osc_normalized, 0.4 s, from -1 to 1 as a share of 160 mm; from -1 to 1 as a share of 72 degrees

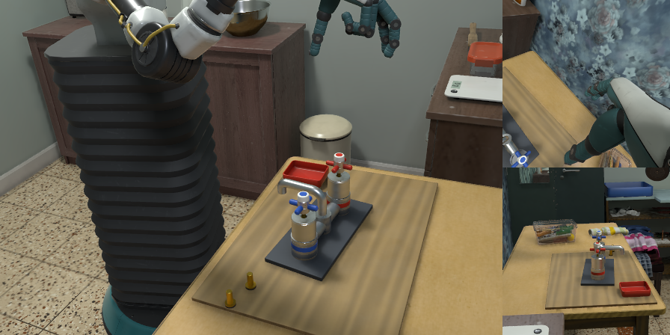R 534 -466 440, 0 0 -100, 100 0 0, 96, tips 15 -10 124, 23 101 125, 6 103 125, -10 40 67, -21 38 61. Base. Camera 512 -1253 682, -16 85 -50, 99 15 -7

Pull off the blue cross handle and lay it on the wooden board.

[-0.063, 0.006, -0.182, 0.002, -0.002, -0.163, -0.17, 0.001, 0.103, 0.003, 0.003, -0.096, 0.002, 0.000, -0.097, 0.000, 0.000, 0.000, 0.000, 0.000, 0.000, 0.000, 0.000, 0.000, 0.000]
